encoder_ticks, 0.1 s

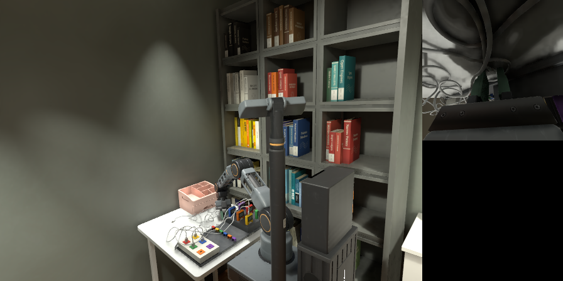R joints 18 52 80 8 76 13, 505 -116 20, -39 27 -88, -57 -82 0, 19. Torso joints 400. Base. Camera -495 832 762, 74 -65 -18, -67 -74 -6
2252,2635,2955,2141,2912,2197,19,400,0,0,2048

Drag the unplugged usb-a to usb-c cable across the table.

2251,2636,2955,2141,2911,2197,14,400,0,0,2048
